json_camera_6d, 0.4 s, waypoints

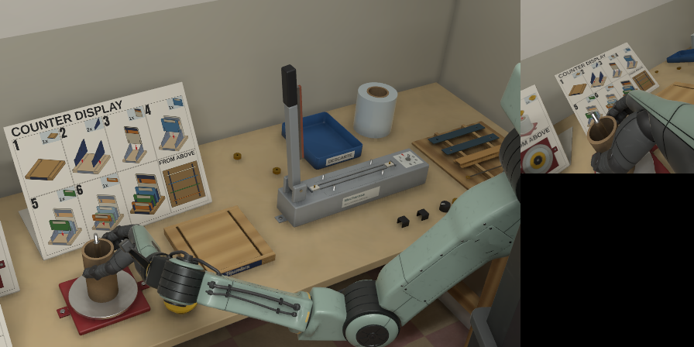R -320 167 1395, -86 29 42, 18 -58 79, 59, tips 20 15 149, 27 92 150, 5 94 150, -16 95 145. Camera 1101, 4 -80 -60
{"arm": {"position": [-0.320, 0.167, 1.395], "rotation": [-0.475, -0.757, -0.449, 0.184, -0.584, 0.790], "gripper": 0.059, "thumb": [0.020, 0.015, 0.149], "index": [0.027, 0.092, 0.150], "middle": [0.005, 0.094, 0.150], "ring": [-0.016, 0.095, 0.145]}}

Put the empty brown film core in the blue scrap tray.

{"arm": {"position": [-0.320, 0.167, 1.396], "rotation": [-0.475, -0.757, -0.449, 0.184, -0.584, 0.790], "gripper": 0.047, "thumb": [0.020, 0.028, 0.148], "index": [0.027, 0.085, 0.149], "middle": [0.005, 0.090, 0.149], "ring": [-0.016, 0.087, 0.146]}}
